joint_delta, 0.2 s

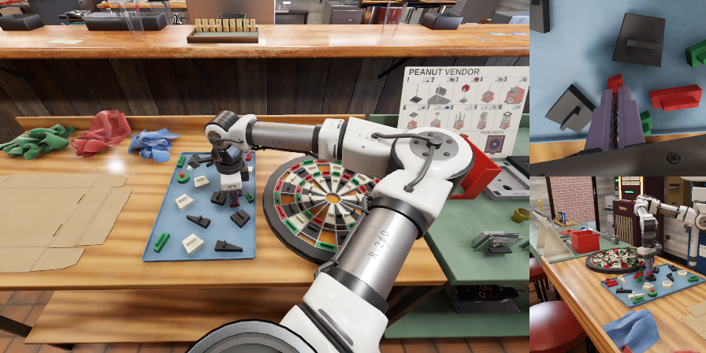R joints 56 106 -93 116 -77 81 -34, 679 14 34, 0 0 -100, 100 3 0, 4. Torso joints 591. Base. Camera 251 -12 526, 71 -10 -69, -14 -99 0

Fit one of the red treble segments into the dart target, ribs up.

R513516535495529525457496
